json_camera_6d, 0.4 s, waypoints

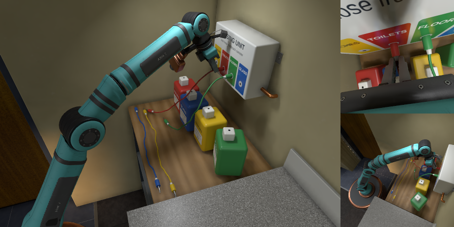R 194 -196 997, 45 61 65, 30 58 -76, 9. Camera 1630, -2 -79 -61
{"arm": {"position": [0.194, -0.196, 0.997], "rotation": [0.842, -0.534, -0.080, 0.297, 0.581, -0.758], "gripper": 0.009}}

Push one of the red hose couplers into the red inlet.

{"arm": {"position": [0.196, -0.194, 1.000], "rotation": [0.836, -0.541, -0.095, 0.293, 0.586, -0.756], "gripper": 0.000}}
